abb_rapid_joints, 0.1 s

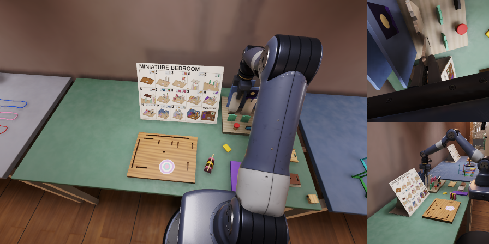R joints 5 54 62 0 63 -95, 625 -52 163, 0 0 -100, -100 0 0, 6. Torso joints 573. Base. Head 5 55. Camera 14 160 787, 57 5 -82, 10 -100 0
MoveAbsJ [5.2,54.5,62.0,-0.2,63.4,-94.9], vmax, fine, tool0;
g_MoveTo 5.6;
Set_torso [572.6];
Set_base [0.0,0.0,0.0];
Set_head [5.5,55.2];

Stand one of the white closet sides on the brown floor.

MoveAbsJ [4.9,51.5,61.8,-0.2,66.7,-93.1], vmax, fine, tool0;
g_MoveTo 0.5;
